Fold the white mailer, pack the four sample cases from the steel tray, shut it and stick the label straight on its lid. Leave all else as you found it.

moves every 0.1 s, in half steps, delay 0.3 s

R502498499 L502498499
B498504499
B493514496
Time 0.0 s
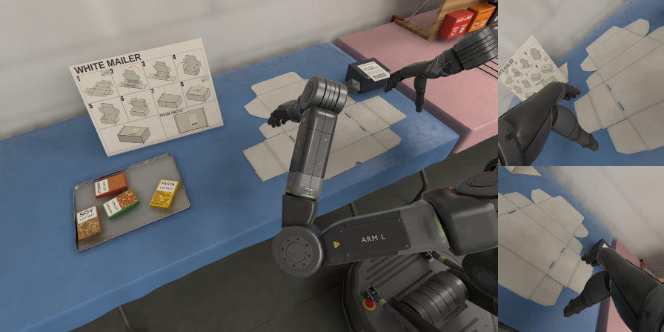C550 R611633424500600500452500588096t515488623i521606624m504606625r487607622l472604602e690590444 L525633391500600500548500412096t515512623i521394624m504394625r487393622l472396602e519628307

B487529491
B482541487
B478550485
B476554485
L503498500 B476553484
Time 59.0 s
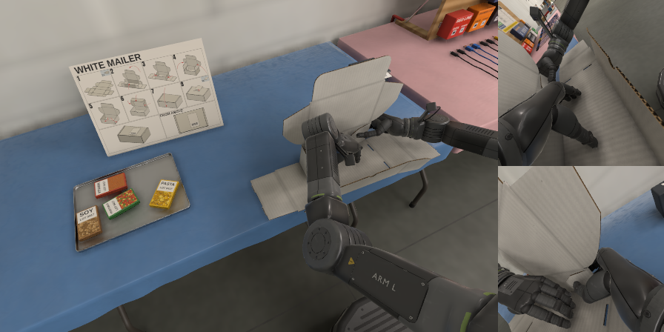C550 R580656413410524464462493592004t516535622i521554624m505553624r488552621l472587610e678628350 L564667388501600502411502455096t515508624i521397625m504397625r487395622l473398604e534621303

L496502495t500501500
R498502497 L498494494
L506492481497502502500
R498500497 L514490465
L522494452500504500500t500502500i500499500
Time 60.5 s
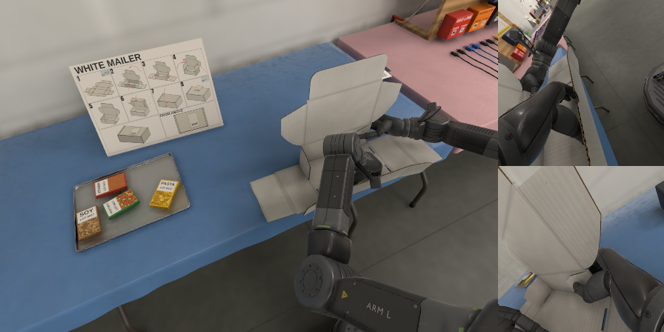C550 R580656411411524461459493591004t515533623i521553624m502551624r488550620l472587610e679628350 L574666369499600500410499457096t515511623i521397625m504396626r487395622l473398604e530630289

R500506493502498499500 L491462519500494500500
Rt498529488i493487494 L491466519
hold
hold
hold
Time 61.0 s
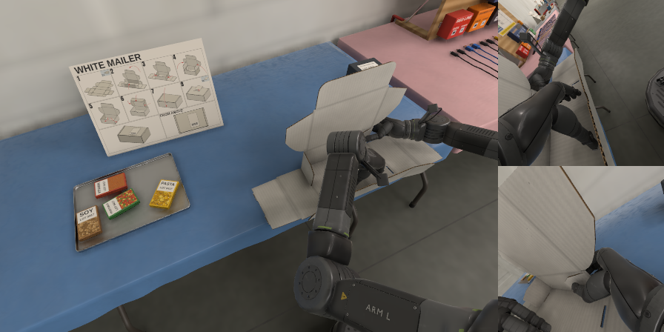C550 R580657409412524458456493589004t517531624i527550624m506549625r488550620l472587610e680628350 L574661369500600500412500452096t515511623i521397625m504396626r487395622l473398604e529630288

hold
hold
Rt497527488i498485493r500498499 L500498497
L499498496
hold
hold
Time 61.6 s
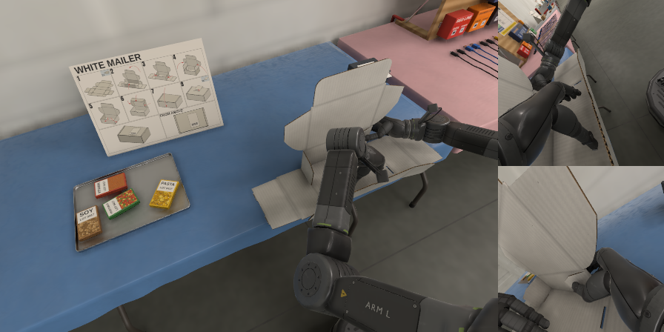C550 R580657410412524458456493589004t517533624i522552625m507550625r488550620l472587610e679628350 L574661370500600500412500452096t515511623i521397625m504396626r487395622l473398604e529629289

R499500498
hold
L497480500t500504498i500494497m500495498r500495499l499494496
L492448499500498500500t500511495i500488494m500489495r500489495l499490493
L486422501t500515493i500485492m500489494r500489494l499485489
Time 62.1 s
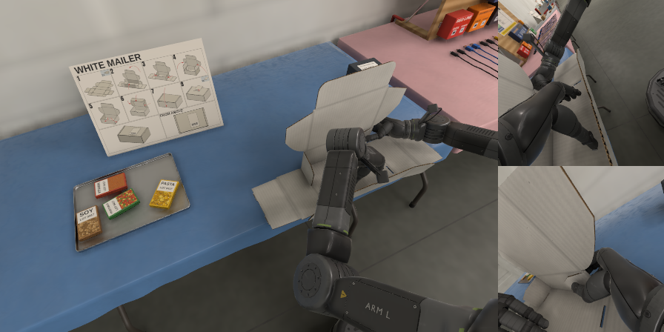C550 R580657409412524458455493589004t518531624i527550624m507549625r488549620l472587610e680628350 L574661369500600500412500452096t515511623i521397625m504396626r487395622l473398604e529629289

Rt496529487r501497499 L484416499500496500500t500516490i500483489m500484489r500488492l498483486
L487424490502492499500t501516488i500481487m500486489r500488491
L493446468504486495500t500512490i500489490
Ri493486493r500498499 L497466445506480491500i500491491m500492494r500492494l499496495
L499480431508476487500t497502498r500494494l499496495
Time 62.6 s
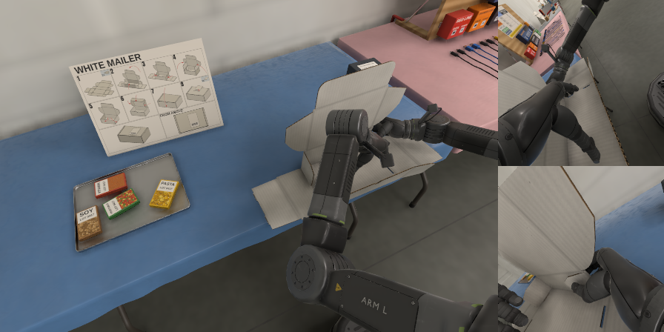C550 R580657409412524458455493589004t518531624i527550624m507549625r488549620l472587610e679628350 L571645370500600500414500450096t515528614i521382618m504380616r487381614l471382592e526625292

L510500423509474486500t499500499i500497497r500495496
Rt495528489i502489495m499488493 L527526415510474487500t500500499
L541546410512472486500l499497496e519554374
L544552408512472486500t501500500e533552359
Rt496527489i502487494r500497499 L536554424513476488500
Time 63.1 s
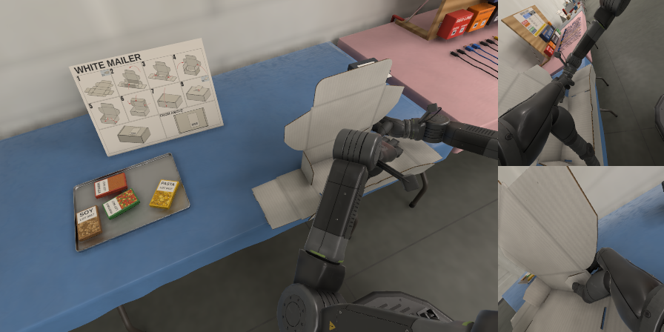C550 R580657410412524458456493589003t517532623i517550624m506549625r488548620l472587610e679628350 L572640354509599508426512434096t514536607i521370607m503370608r487370605l470378587e521630277

L522560456513484490500
L513566481511490492500
Rt495527488i499486493r501496498 L507570492511494492500
L501558502508496494500
L492540513505496496500
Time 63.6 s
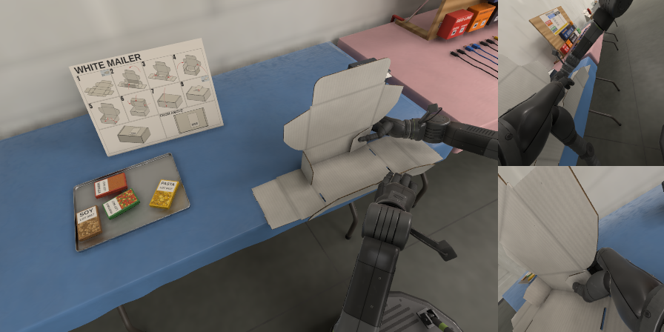C550 R580656409412524458456492589003t516532624i521552625m502549625r488548620l472587610e679628350 L582654337516596523443528423096t515536606i521370607m503370608r487369605l470377586e528641245

L488518524501498502500
L486502528499498508500
L485488531496500515500
L484482532494500522500l499499498
L480480537491502529500
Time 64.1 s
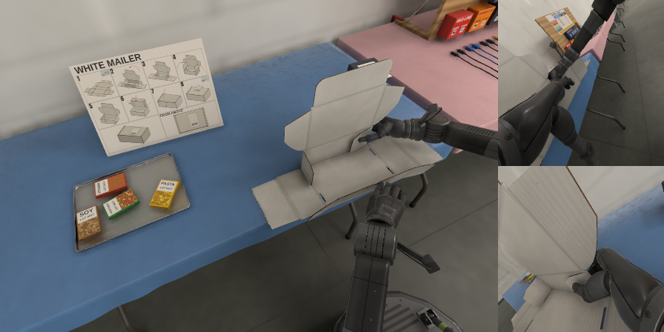C550 R580656409412524458456493589003t516532624i524551624m502549625r488548620l472587610e679628350 L580665340517594528446533423096t515536606i521370607m503370608r487369605l470377586e531641237

Rt494528487 L478480541488502534500
L478484544485502533500
L479492543483502527500l499497496
L481500539485500521500l499497496
L485508531491498512500r498499499
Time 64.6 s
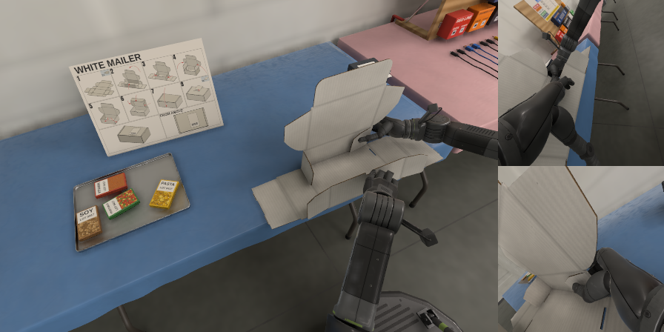C550 R580656409412524458456493589003t516531624i524551624m502549625r488548620l472587610e679628350 L574661349495598520440513421096t515536606i521370607m503370608r488370605l470378587e530642253

L489514526496498505500r497499499
Rt493529488i496487494m503488493 L490518520
L492516516r496499499
hold
Rt494528488i499488494m501488493 Lr495499500
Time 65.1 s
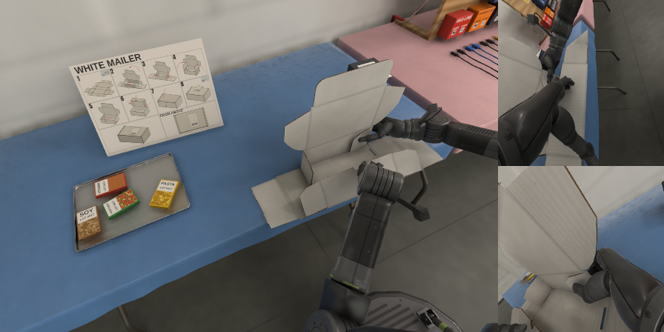C550 R580656409412524458456493589003t515531623i524550624m502549625r488548620l472587610e679628350 L570663357483598512439499421096t515536606i521370607m504370608r490370604l470377586e531640268

hold
Lm501500500r494498500
hold
Lr494498500
hold
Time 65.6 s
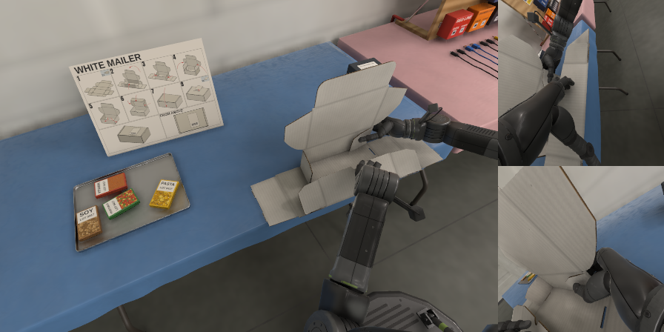C550 R580656409412524459456492589004t514532624i521551624m503550625r488549620l472587610e679628350 L570664358483598514438500421096t515536606i521370607m504370608r489370604l470377586e531640268

Lr494498500
Lm499500500
Lr493499500
hold
hold
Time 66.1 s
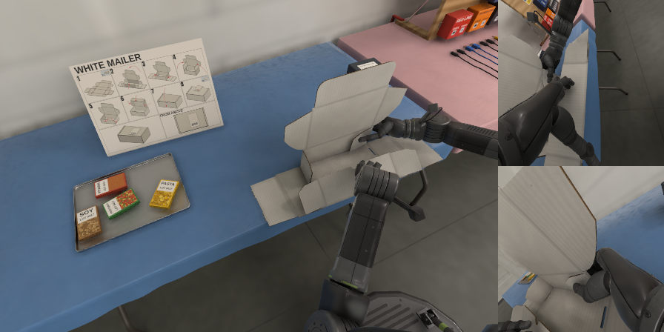C550 R580656409412524459456492589004t514532624i521551624m503550625r488549620l472587610e679628350 L570664358483598513438500421096t515536606i521370607m505370608r489369605l470377585e531640268

hold
Ri499488495m502487492r501495497
hold
hold
R499502498r500496498 L498504501
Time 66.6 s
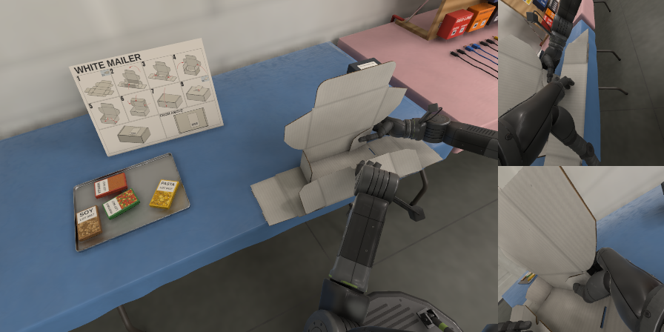C550 R580656410412524459456492589004t514532624i521551624m503550625r488549620l472587610e679628350 L570664358483598513438500421096t515536606i521370607m504370608r487369604l470377585e531640268

hold
L501504502496496501500
R499502496 Lr496500500
hold
L500504500497496502500
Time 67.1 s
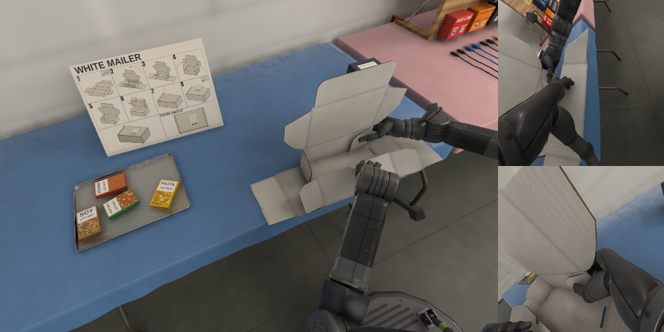C550 R580656410412524459456493589004t514532624i521551625m504550625r488549620l472587610e679628350 L570664358483598513438500421096t515536606i521370607m504370608r486368604l470377585e531640268

Rt494527488r501495497 L502504499r497500500
L502504499496496501500
Lr498500500
L503504500497496500500
hold
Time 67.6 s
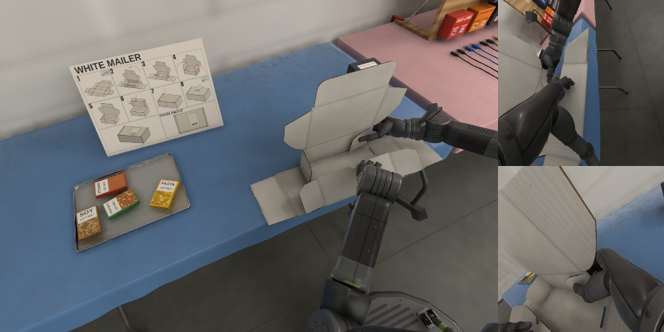C550 R580656410412524459456493589004t514532623i521551625m504550625r488549620l472587610e679628350 L570664358482598513439499420096t515536606i521370607m504370608r486369604l470377585e531640268

Lr498500500
L502504499496498501500r499499500
L502504499496496501500
L504504499
Lr499499500
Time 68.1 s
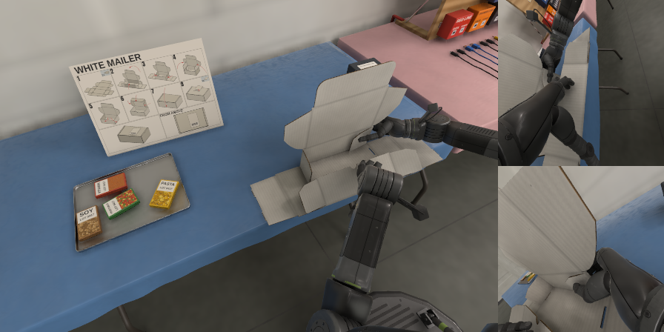C550 R580656410412524459456493589004t514532623i521551625m504550625r489549620l472587610e679628350 L571664358482598513441500420096t515536606i521370607m504370608r486370604l470376585e532641268

hold
L503504498496498501500r500499500
hold
L504506499496498501500
L504506499r501499500
hold
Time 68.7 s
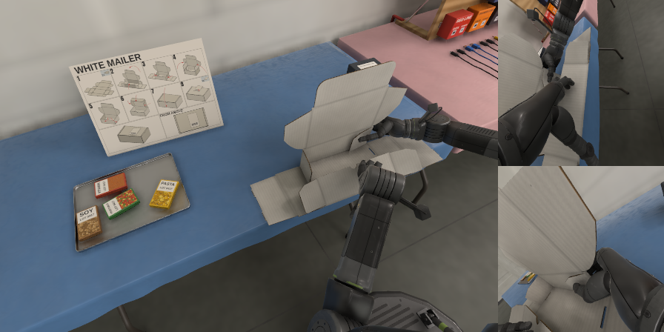C550 R580656410412524459456493589004t514532623i521551625m504550625r489549620l472587610e679628350 L571664358482598513442500418096t515536606i521370607m504370608r486369604l469376585e533641268

L503504498496498501500
L503504498
L503504498
L503504498
R499504496 L503504498496498501500
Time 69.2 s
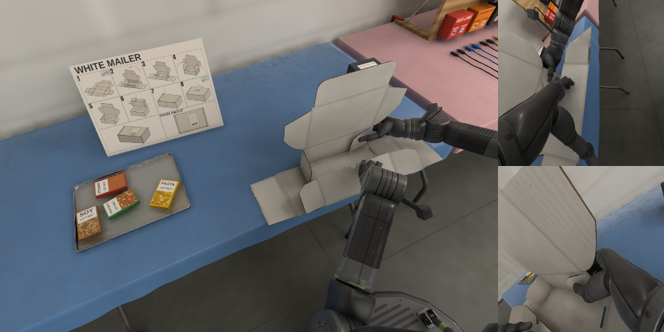C550 R580656410412524459456493589004t514532623i521551625m504550625r489549620l472587610e679628350 L572664358482598512443500418096t515536606i521370607m504370608r487369604l469376585e533641268

L506504498
R499506496
hold
Lr501501501
hold
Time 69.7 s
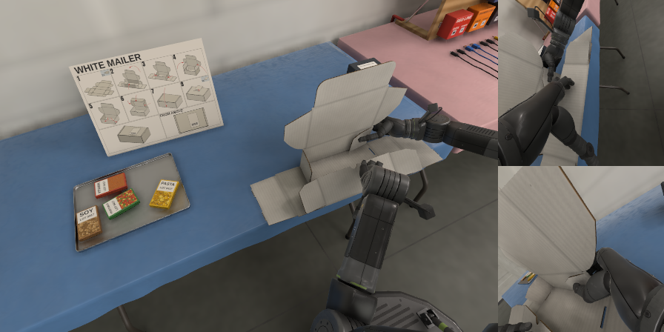C550 R580656410412524459456493589004t514532623i521551625m504550625r489549620l472587610e679628350 L572664358482598512445500417096t515536606i521370607m504370608r487368604l469376585e534642268

hold
hold
hold
Lr501502501
hold
hold
L500506497r500502502
hold
hold
hold
Lr500503502
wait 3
Lr501503503
hold
L499506498
Lr501504503
hold
hold
Lr500504502
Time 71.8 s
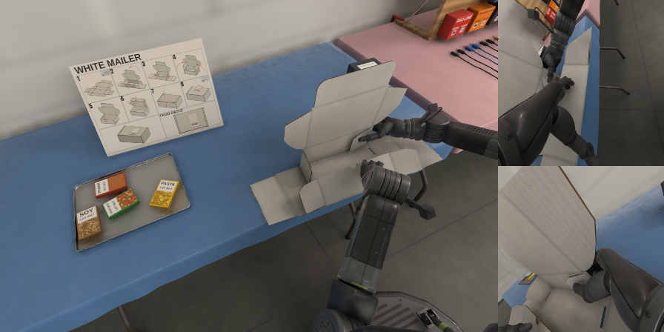C550 R580656410412524459456493589004t515532623i521551625m504550625r489549620l472587610e679628350 L573664358482598512444500417096t515536606i521370607m504370608r488369604l469376585e534642268

hold
hold
Lr500504503
hold
Lm501500500
hold
hold
L499506498
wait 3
L500508497r499504504
hold
hold
Lr500504503
hold
hold
Lr500504502
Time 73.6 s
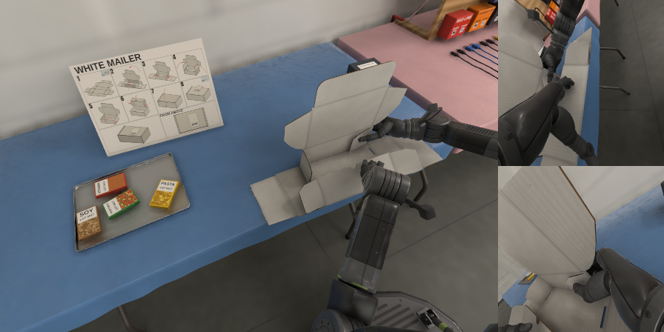C550 R580656410412524459456492589004t514532623i521551625m504550625r489549620l472587610e679628350 L573664358482598513444501417096t515536606i521370607m504370608r487369605l469376585e534642268

hold
hold
Lr501504503
Ri498489495m501486492r501495497 L497508500
hold
hold
Rt493527489i500490496r500496497
hold
Lr500503503
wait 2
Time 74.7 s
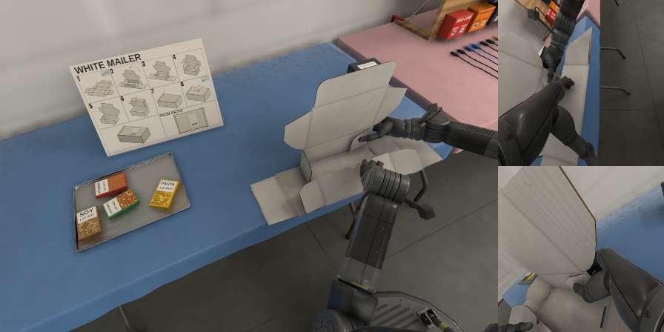C550 R580656410412524459456492589004t514532624i520551625m505550625r489549619l472588610e679628350 L573664359482598513444501417096t515536606i521370607m504370608r488369604l469376584e534642268

hold
Lr499503502
hold
hold
hold
L499508498
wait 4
L500494490499506498500t500495505i500506505m500506505r500506505l502505506
L500482480502512496500t500489509i500511509m500511509r500511509l503510511e488498484
L503476473506514491500t500489509i500512510m500512510r500512510l502511511
L508478467507512485500t500491507i500512509m500512509r500512509l501511510
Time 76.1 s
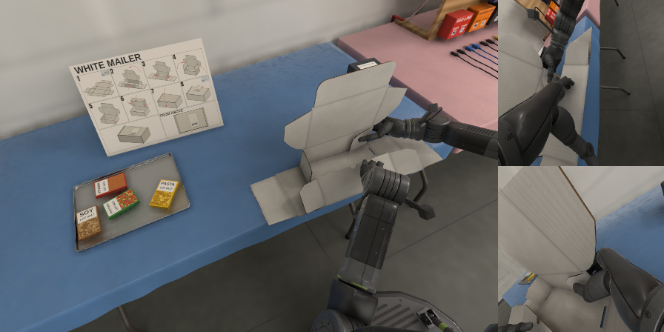C550 R580656410412524459456492589004t514532624i520551625m505550625r488549619l472587610e679628350 L573664359482598513444501417096t515536606i521370607m504370608r487369605l469376585e534642268

L515486459506506478500t500494504i500512508m500512508r500513508l500511508
L522492452505500474500t500496502i500513507m500513506r500513507l500510507
Rt493527488i500490495r500497498 L524496445503496473500t500496502i500513506m500513504r500512505l500509506
L520496440497494472500t500495503i500513504m499512502r500511502l500508504
L507494442490492473500t500492504i500510501m499510500r500511501l501507503
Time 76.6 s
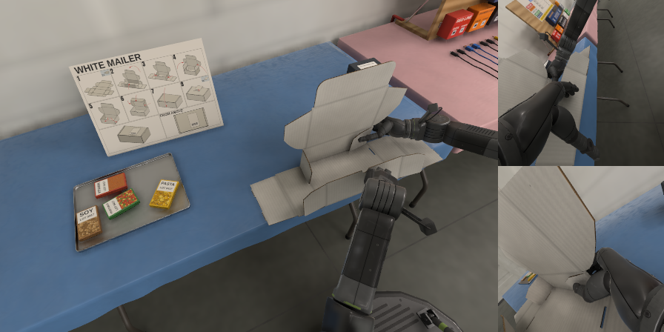C550 R580656410412524458456493589004t514532624i520551625m505550625r489549619l472587610e679628350 L576660351496598521438514423096t515522618i521388621m504388623r488387618l472393601e531642259

L489492448485488473500t500492504i500510500m500512500r499512500l500503502
L471490457484484475500t500489503i500508499m500505500r499505500l500500501
L459490461481482474500t500489502i500504500m500506500r500504500l500504502
L454488464478480474500t500490501i500502500r500503500l500502501e481480457
L452488466478480474500t500494500l500504502e482480459
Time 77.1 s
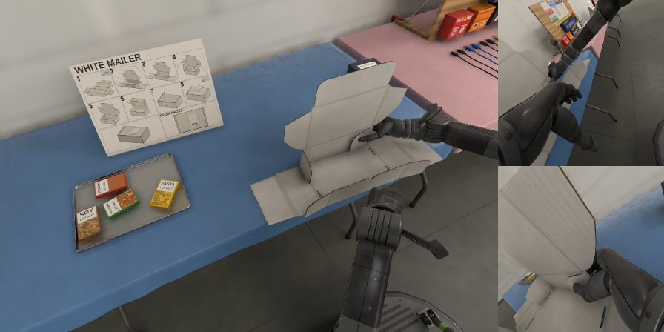C550 R580656410412524458456493589004t514532624i521551624m505550625r488549619l472587610e679628350 L578658336519597516449523417091t515512623i521407625m504407625r487406622l472403606e530641243

L453492470479480471500t500495500e485480459
L455494476480480470500t500495500r500501500
L456498480481480467500i500502500m500501500
L458498484482478466500t500492501i500505500m500502500
L457500485482478466500t500499500i501500500m500500501
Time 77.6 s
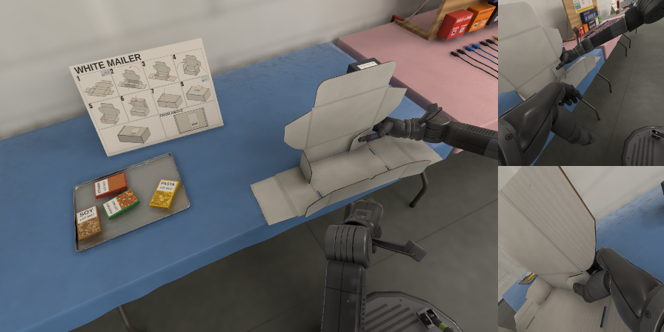C550 R580656410412524459456493589004t514532624i521551624m505550625r488549619l472587610e679628350 L567655327541591504470518406074t515499624i521410625m504411625r487409622l472408608e525636230

L458500484482478466500i500499500m500499500
L457500485483478467500
L458500486486480468500t500501500i500499500
Ri499490496m501485491 L454502494489480471500
L454504502491480474500
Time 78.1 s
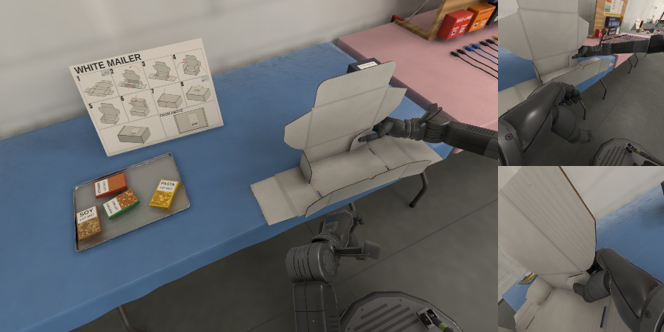C550 R580656410412524459456493589004t514532624i521551624m505550625r488549619l472587610e679628350 L557654322567574502494508401069t515495624i521411625m504411625r487410622l472408608e524632221

L453504507494482475500
L453504507495482476500
L453504507495482476500
L458504506495482479500
L472502506497488485500
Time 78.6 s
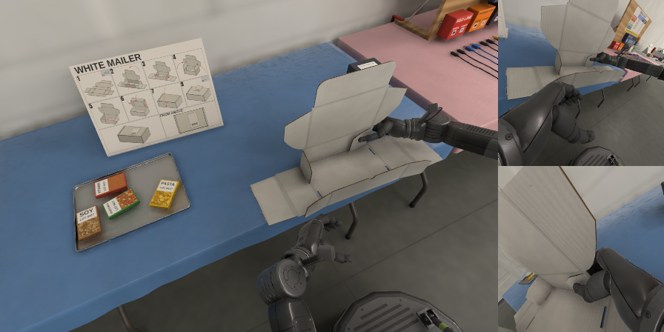C550 R580656410412524459456493589004t514532624i521551625m503550625r488549619l472587610e679628350 L546655322583556510512500401070t515496625i521411625m504411625r487410622l472408608e526632218

hold
Rm503485490r501498499 L500498500500500500500
hold
L499498506t500498500i500503500m500503500r500503500l500505501
L494500532t500496500i500505500m500505500r500505500l500507501
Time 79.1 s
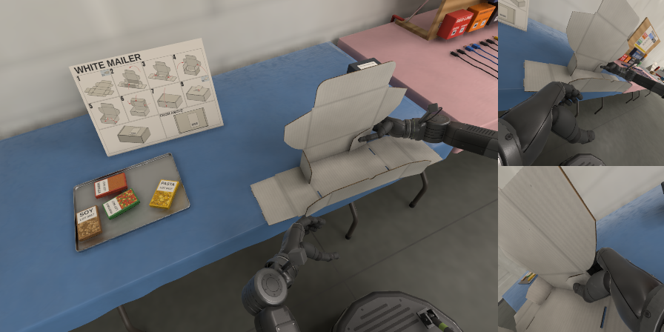C550 R580656410412524459456493589004t514532624i521551625m503550625r488549619l472587610e679628350 L538655323588545517522495403070t515496625i521411625m504411625r487410622l472408608e527633218

L488500561t500496500i500505500m500505500r500505500
L485500578t500496500i500505500m500505500r500505500l500505500
L485498581t500496500i500505500m500505500r500505500l500504500
L493498575t500496500i500505500m500505500r500505500l500504500
L505498568t500496500i500505500m500505500r500505500l500504500
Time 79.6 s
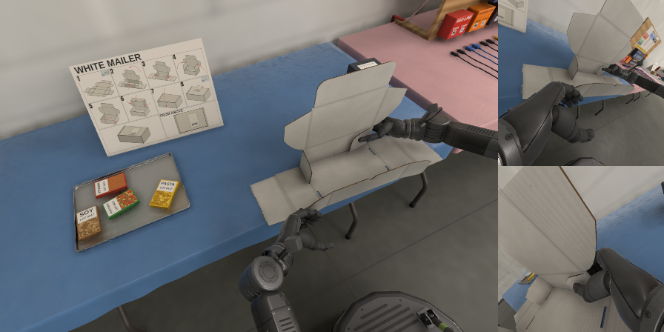C550 R580656409412524459456493589004t514532624i521551625m503550625r489549619l472588610e679628350 L537655331588545517522495402062t515493625i521416625m504416625r487415622l472415609e525634224

L518500561t500496500i500505500m500504500r500505500l500504500
L526500555t500496500i500505500m500504500r500505500l500504500
L535500544t500496500i500505500m500504500r500505500l500504500
L543500535t500495500i500505500m500504500r500505500l500504500
L542500524t500495500i500504500m500504500r500505500l500505500
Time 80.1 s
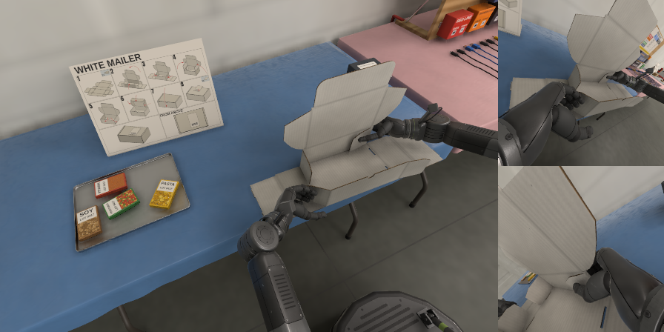C550 R580656409412524458456493589004t514532624i521551625m503550625r489549619l472588610e679628350 L537655349588545517522495402048t515487625i521425625m504424625r487423622l472422609e523637242

Rm502484490r500499499 L538500514t500495500i500504501m500504501r500505500l500505500
L536500508t500495500i500503501m500504501r500505500l500505500
L534500505t500495500i500504500m500505500r500505500l500505500
L530500503t500499500i500506500m500506500r500505500l500505500
Rm501485491r500499500 L524500502t500501500i501501500m500506500r500505500l500505500
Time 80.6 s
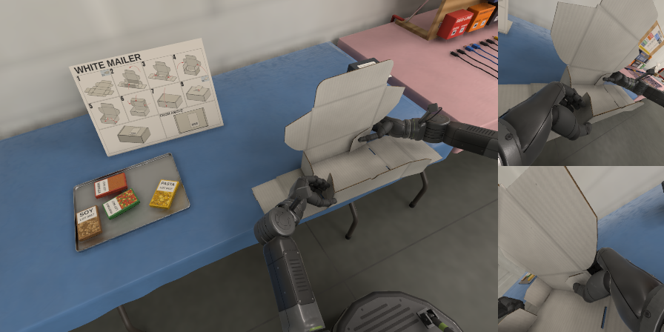C550 R580656409412524458456493589004t514532624i521551625m504550625r489550619l472588610e679628350 L546655356587545517522495403034t515480625i521433626m504430626r487430622l472429609e525639248

L517500500m500506500r500505500l500506500
L513500498m500506500r500505500l500506500
L513500498i500499500m500506500r500505500l500506500
Rm502484490 L513500498t500495499i500502499m500501499r500505500l500503500
L512500499t501490499i499505499m500500499
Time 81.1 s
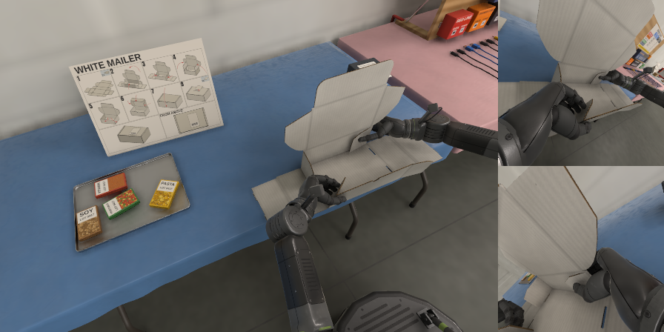C550 R580656409412524458456493589004t514532624i522552625m503550625r489550619l472588610e679628350 L552656357587545517522495403027t515479625i521436626m504438626r487438622l472437609e528641248

L509500498t501493499i500504499
L507500500i500503500m500501500r500501500l500501500
L504500499t500497500i500502500m500503500r500502500l500502500
Lt500497500i500502500
Lt500496499i500503499m500503499r500502500l500502500
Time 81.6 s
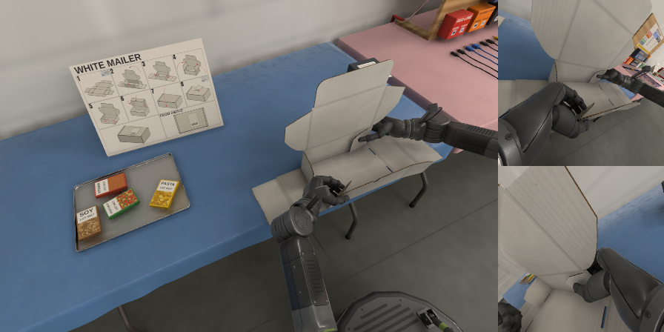C550 R580656409412524458456493589004t514532624i522552625m504550625r489550619l472588610e679628350 L555656356587545517522495403018t515473624i521440625m504441625r487444622l472441609e529641248

Lt500495499m500503499
Lt500494499i500502500r500502499
Li500502500r500503499
Lt500494499i500503500m501504499l500502500
Lt500494499i500503499
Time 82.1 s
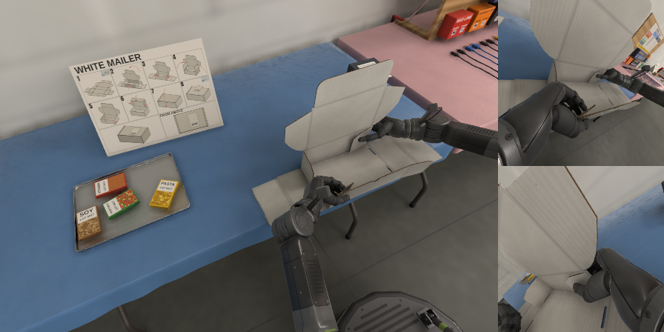C550 R580656409412524458456493589004t514532624i522552625m504550625r489550619l472588610e679628350 L555656356587545517522495403013t515471624i521443624m504443625r487445622l472444609e529641247

L501500502i500503499m500504499l500502500
Lt500494499i500503500r501502499l500502500
Lm500503499r501502499
Lt500494499m500503499l500502500
Lt500493498i499503499m500504499
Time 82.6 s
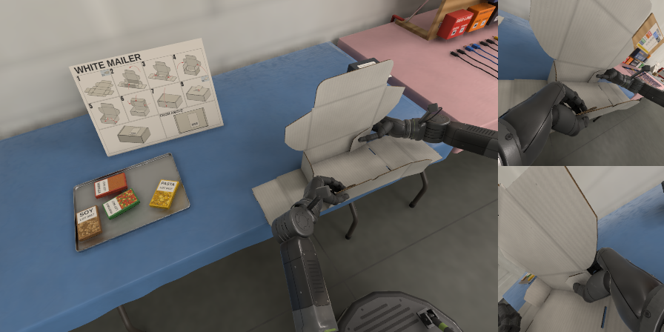C550 R580656409412524458456493589004t514532624i522552625m504550625r489550619l472588610e679628350 L555656357587545517522495403007t515468624i521446624m504446624r487447621l472446609e529641247

L500498500t500496499i500502499m500502499r500501500
R500506500499500498500 L500498500500498500500t500500499i500499500m500499500r500499500l500499500
L500498500500496500500t500501500l500498500
R500506500499500498500 L500496500500496500500t500502500i500498500m500498500r500498500l500497500
R500506500496500498500 L488494501t500502500i500497500m500497500r500497500l500496500
L468490501500498500500t500503500i500497500m500497500r500497500l500496500
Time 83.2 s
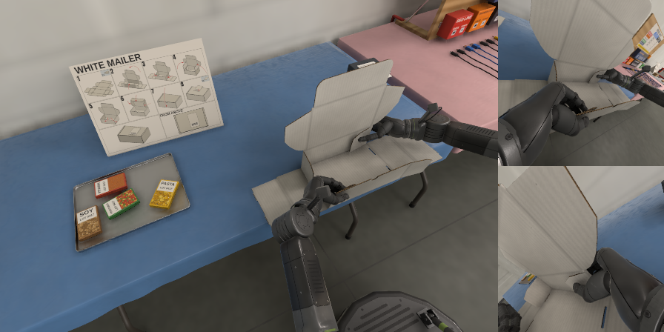C550 R580656410412524458456494589004t514532624i522552625m504550625r489550619l472588610e679628350 L555656357587545518523495403007t515468624i521446625m504446625r488448621l472448609e529641247

R500506500 L453486500t500508500i500487500m500488500r500489500l500491500
L446482498500500503500t501514500i500480500m500484500r500485500l500481500
L447472492500502507500t501520499i499479499m500481500r500481501l500480501
Rt494527488 L452458486502504516500t501522499i500481500m500481501r500480501l500479500
L457450475503504518500t500517500i500484501m500481501r500479500l501482499
